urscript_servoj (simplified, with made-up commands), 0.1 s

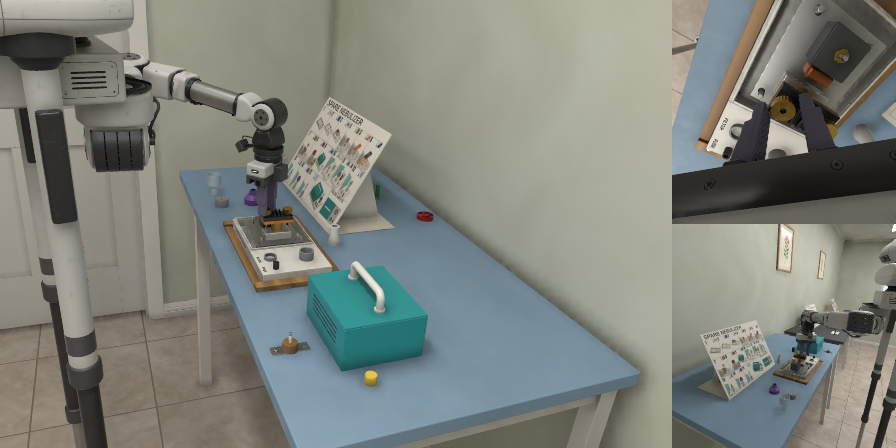R joints -78 99 91 134 85 83 0, 578 64 947, 0 1 -100, 83 56 0, 31. Torso joints 677. Base. Camera 13 -1093 1490, 50 76 -41, 85 -52 7
servoj([-1.3569, 1.7268, 1.5940, 2.3465, 1.4795, 1.4513, -0.0013])
rq_move(184)
set_torso([0.677])
set_base([0.000, 0.000, 0.0000])

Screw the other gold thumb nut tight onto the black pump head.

servoj([-1.3631, 1.7429, 1.5976, 2.3467, 1.4672, 1.4290, -0.4646])
